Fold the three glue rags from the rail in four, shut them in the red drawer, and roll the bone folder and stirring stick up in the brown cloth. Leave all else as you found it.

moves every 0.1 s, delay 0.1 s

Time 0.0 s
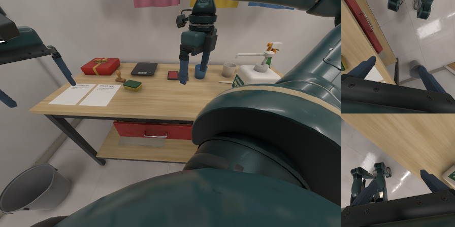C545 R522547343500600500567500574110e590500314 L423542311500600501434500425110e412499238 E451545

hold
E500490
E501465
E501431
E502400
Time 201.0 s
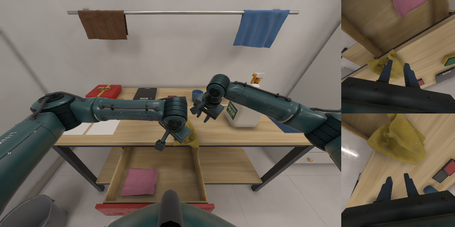C538 R541592355499593536431473568030e604553296 L504594332500590544432468566030e429546310 E500538

R500500482507513509500e515505487 L497501492506512509500e503490501
R500502482507513509500 L497501491506513509500
R499501482508513508500 L497501491506513509500
R499504481508513508500 L498504492507513509500
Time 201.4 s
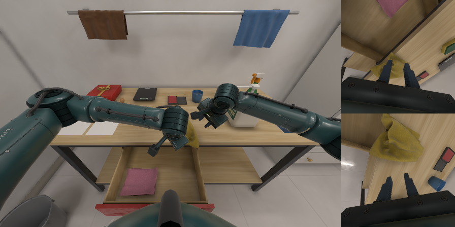C538 R541592348496588547449457575030e610556290 L502595328497585552450454573030e430542310 E500538

R500503482508513509500 L499504493507512509500
R501504481508514509500 L498504493506512509500
R500505481508514508500 L498504493506513509500
R500505481507513508500 L499505493506513509500
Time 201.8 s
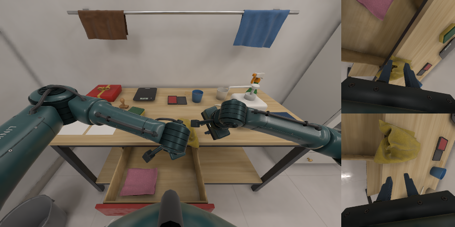C538 R541594340496581559471443577030e614560285 L501597325497579561471441575030e432540311 E500538

R500506481507513509500 L499506493507513509500
R501507480508513509500 L500507494507513509500
R501508480508513508500 L500507494507512509500
R500508481509512507500 L500507495507511508500
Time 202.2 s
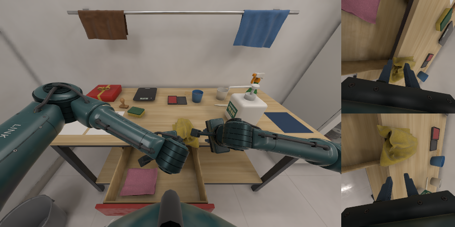C538 R541597332499573568492432573030e615566281 L501600323499572569493431572030e435539311 E500538

R499511482511507505500 L501510496509507505500
R497517481512503502500 L501513497512502502500e520506502
R496523481513501501500e499514493 L502517496514500501500e525513501
R495526481514500500500e497522488 L503518497514500500500
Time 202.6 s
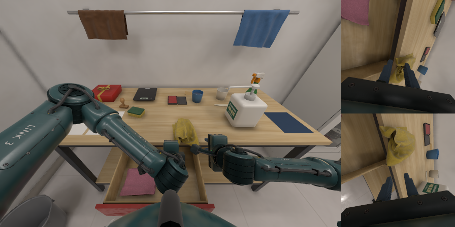C538 R540604324501561579501421561030e615573277 L502605321500560580501420560030e442542312 E500538

R495522485512500500500e496524486 L503517497511500500500
R497517488508500500500 L502512498508500500500
R498509494 L501506499504500500500
R499504498
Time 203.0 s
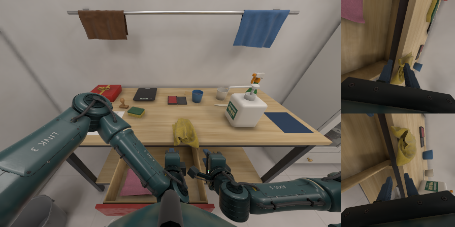C538 R539611319500550586500414550030e613580273 L503610320500550587501413550030e449548311 E500538

R500500501501500500500
L500500500500500500500
R500500500
hold
R499500500500500500525 L500501501500500500525
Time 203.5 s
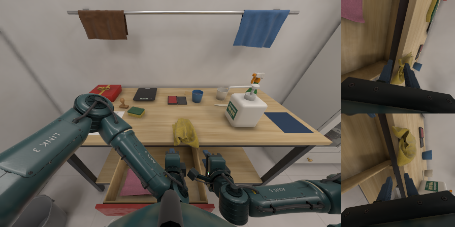C538 R539611319500549587500413549030e613580273 L503610320500550587500413550030e449548311 E500538

R497502503501498500500 L502502504502502499500
R494505507503496501500 L506503507503503498500
R491508512505495502500 L510504511505505497500
R488509514506494504500 L512506515506507497500
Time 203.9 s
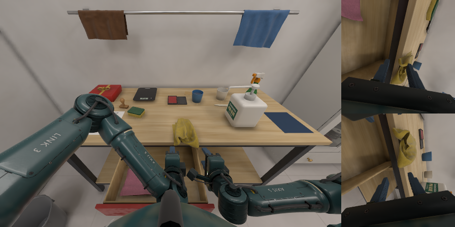C538 R537612321497547588499412547055e613581272 L504611322503547588500412547053e450548311 E500538

R488509515507492504500 L511505516507508497500
R491507515506492503500 L509504515507507496500
R495504514504495502500 L506503514505505497500
R497501514 L503503514
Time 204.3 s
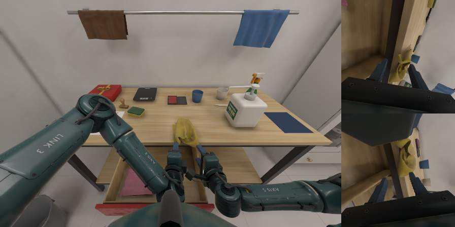C538 R533616327486539591499408539055e614580272 L509613329515538591500408538055e450548311 E500538

R498501513 L501502514
R499501513 L501502513e498495501
R499501512e498497506 L501501512e500495500
R499501512e498496506 L501501512
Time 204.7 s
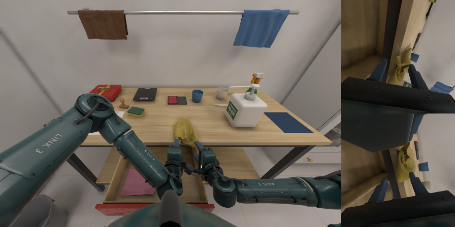C538 R532616333485538591499408538055e613579274 L509613334516537592500407537055e449546311 E500538

R499501512 L500501512
R500501511 L500502511e492505500
R500500509 L500501508e489508500
R500500506 L500501505e491507500
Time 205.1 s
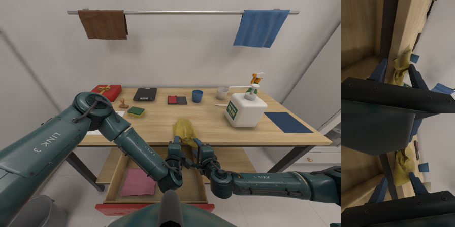C538 R532616338485538591500408538055e612579276 L510614339516537592500407537055e446548311 E500538

L500500503e494504500
R500500501 Le498501500
hold
hold
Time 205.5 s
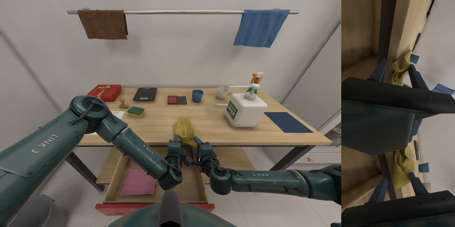C538 R532616339485538591500408538055e612579276 L510614340516537592500407538055e445549311 E500538

R500500500500500500494 L500500500500500500494
hold
R500500500500500500494
L500500500500500500494
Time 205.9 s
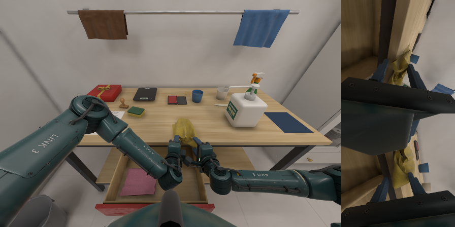C538 R532616339485538591500408538045e612579276 L510614340516537592500407538049e445549311 E500538

R500500500500500500494
L500500500500500500494
R500500500500500500494
L500500500500500500494
